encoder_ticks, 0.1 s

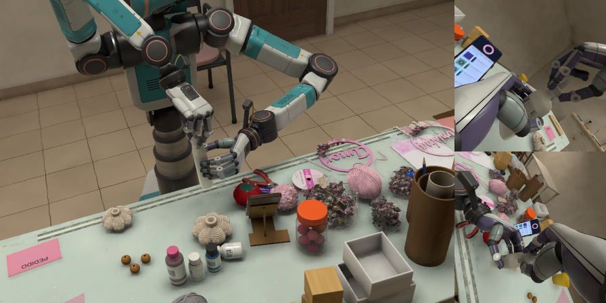R joints 166 7 -148 119 113 -19 44, 501 -9 227, 6 -15 -99, 81 58 -4, 17, tips 16 29 122, 24 59 122, 7 62 123, -8 29 64, -17 31 57. L joints 54 55 -66 120 143 2 9, 502 -3 162, -9 -100 0, -100 9 0, 46, tips 15 -15 122, 21 -76 123, 3 -76 123, -13 -77 119, -27 -73 107. Torso joints 256. Camera 1445 -210 876, -78 22 -59, 33 94 -8
3942,2132,367,3398,3335,1835,2544,17,16,29,122,24,59,122,7,62,123,-8,29,64,-17,31,57,2668,2670,1293,3415,3670,2069,2152,46,15,-15,122,21,-76,123,3,-76,123,-13,-77,119,-27,-73,107,256

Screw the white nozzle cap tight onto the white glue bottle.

3985,2008,363,3382,3347,1736,3007,2,16,47,116,23,53,121,6,49,117,-8,29,63,-16,31,57,2658,2673,1305,3416,3668,2067,2152,31,16,-47,112,21,-56,119,4,-64,120,-13,-73,119,-27,-71,107,256
